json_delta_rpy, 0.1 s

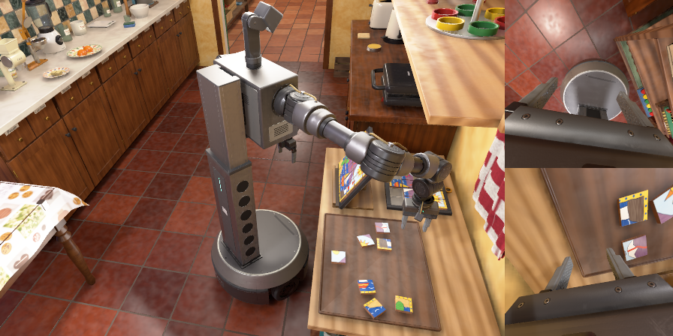R 274 -685 793, 0 0 -100, -68 73 0, 63. L 294 117 643, 0 0 -100, 0 -100 0, 110. Base. Camera -652 -1136 1826, 39 68 -63, 83 -55 -7

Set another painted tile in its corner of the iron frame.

{"right": {"position": {"x": -21.9, "y": -14.0, "z": -0.1}, "rotation": {"roll": 0.1, "pitch": 0.0, "yaw": -0.4}}}
